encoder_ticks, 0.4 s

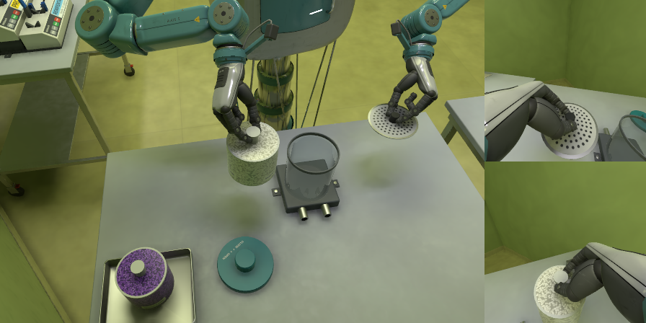R joints 41 53 -53 133 14 -92 126, 473 -239 291, 48 35 -80, 58 -81 0, 6, tips 14 31 124, 15 61 125, 6 45 63. L joints 50 54 -80 121 5 -46 126, 462 119 214, 23 -67 -71, -95 -32 -1, 5, tips 16 -32 124, 16 -59 126, 7 -45 63. Torso joints 432. Base. Camera 915 -379 810, -58 16 -80, 29 96 -3
2516,2657,1450,3558,2212,996,3483,6,14,31,124,15,61,125,6,45,63,2619,2664,1133,3422,2105,1520,3485,5,16,-32,124,16,-59,126,7,-45,63,432,0,0,2048

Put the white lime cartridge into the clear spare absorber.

2591,2481,1372,3537,2186,936,3419,0,19,64,109,22,27,108,6,45,63,2617,2665,1134,3422,2104,1520,3486,0,20,-66,109,23,-25,107,6,-45,63,433,0,0,2048
